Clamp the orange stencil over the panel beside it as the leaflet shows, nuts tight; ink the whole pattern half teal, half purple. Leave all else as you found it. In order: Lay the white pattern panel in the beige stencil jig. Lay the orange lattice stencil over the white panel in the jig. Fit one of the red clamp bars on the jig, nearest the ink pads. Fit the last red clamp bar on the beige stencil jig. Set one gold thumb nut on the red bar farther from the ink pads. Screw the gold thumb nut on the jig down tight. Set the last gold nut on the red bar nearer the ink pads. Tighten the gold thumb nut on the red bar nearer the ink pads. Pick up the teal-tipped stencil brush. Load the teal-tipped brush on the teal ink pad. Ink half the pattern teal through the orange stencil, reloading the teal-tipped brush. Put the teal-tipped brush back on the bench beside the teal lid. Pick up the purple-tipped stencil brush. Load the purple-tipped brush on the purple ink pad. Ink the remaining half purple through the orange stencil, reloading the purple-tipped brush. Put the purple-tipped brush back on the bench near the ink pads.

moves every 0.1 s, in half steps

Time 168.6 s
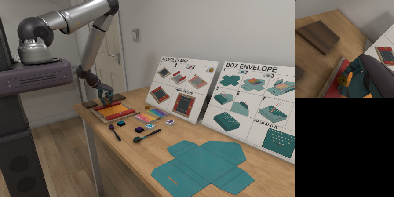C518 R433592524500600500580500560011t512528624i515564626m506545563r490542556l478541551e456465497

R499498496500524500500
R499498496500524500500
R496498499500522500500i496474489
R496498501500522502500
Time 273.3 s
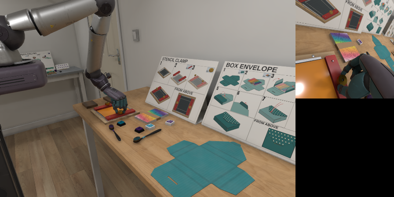C518 R457592488500600499596500471011t514528624i519563625m507544570r490540562l479540556e458468453

R500498502500518500500t505526491i500476490m500500497r500500497l500500498
R498498500500522500500t507530489i504473488m500500497l500500498
R498498500502524500500t508534486i506469485m500500497r500501498l500501498
R499498498502524500500t509538483i507466482m500500497l500501498
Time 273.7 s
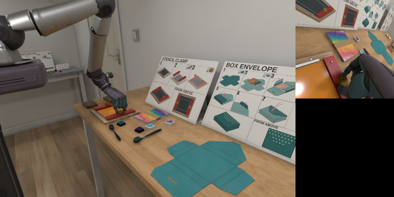C518 R457592488500600500592500460011t513527624i515563625m507544566r490540558l479540553e458470454

R498498500500524500500t509541480i508463479r499501498e505514497
R500498500500524500500m500501498r499501499l500501499
R500498500500524500500t510541480l500501499
R500498500500524500500r500502499
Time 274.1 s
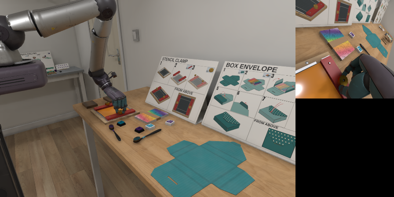C518 R457592488500600500585500447011t511528624i516563625m507545563r490541557l478541551e459472454

R499498498500518500500
hold
Rt513541480i507463480
hold
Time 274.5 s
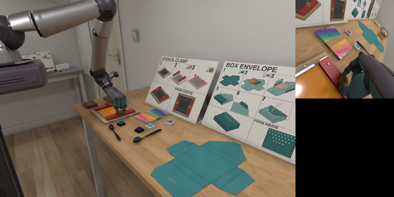C518 R457592488500600500581500441011t510528624i516563625m507545563r490543556l478542551e459473454

Rt514541480
hold
hold
R500498500
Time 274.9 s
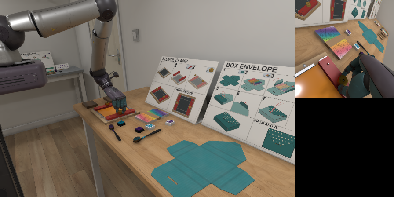C518 R457592488500600500581500441011t512528624i516563625m507545563r490543556l478542551e459473454

R500496500
hold
Rt513541479
hold
hold
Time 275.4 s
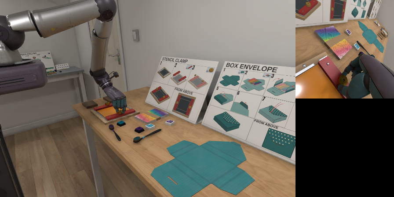C518 R457592488500600500581500441011t513528624i516563625m507545563r490543556l478542551e459472454

R502496500500508500500
R502496500500514500500
R502496500500518498500
R502496500502518499500
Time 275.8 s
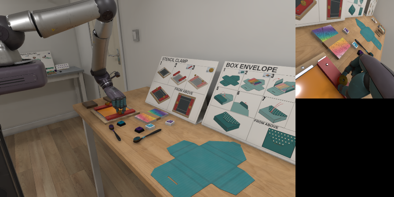C518 R457592488500600499577500436011t514528624i516563625m507545563r490543556l478542551e459473454

R502496500502518499500
R502496500500518500500
R502496500500514500500t513541479
hold
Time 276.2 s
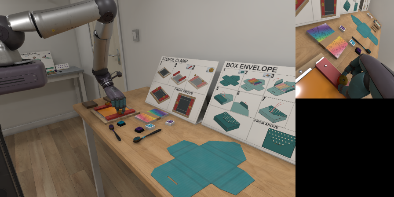C518 R457592488500600500571500429011t513528624i516563625m507545563r490543556l478542551e459474454

hold
hold
R502496500500508500500
R502496500500512500500
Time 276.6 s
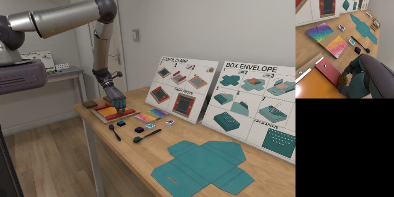C518 R457592488500600499569500428011t516528624i516563625m507545563r490543556l478542551e459474454

R502496500500516500500
R503496503502518499500
R505496503502520499500
R505496503502518499500
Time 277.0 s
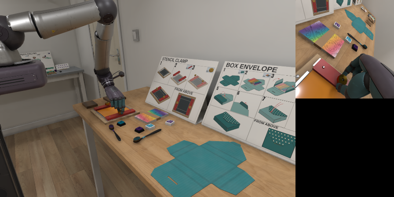C518 R456592488500600500561500421011t519528624i515563625m507545563r490543556l478542551e460475454

R505496503500512498500t507540480i508463480
hold
hold
hold
R506496501502508500500
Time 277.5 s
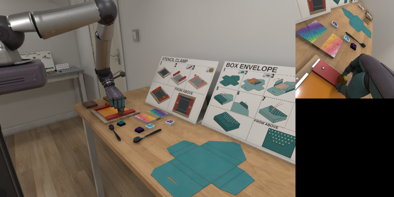C518 R456592488500600499559499419011t519528624i515563625m507545563r490543556l478542551e460476454

R506496501502514500500
R506496501502518499500
R506496501500518498500t506540480
R506496501500518498500
